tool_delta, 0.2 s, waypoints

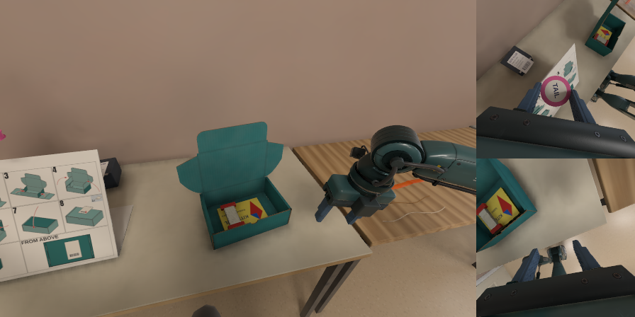R 228 368 279, -11 99 12, 99 11 -1, 65. L -521 177 332, 38 86 33, 64 0 -77, 55. Base. Camera 528, 0 58 81, 100 0 0

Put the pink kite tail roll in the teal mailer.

R500499500 L499500500500500500494 B503467519
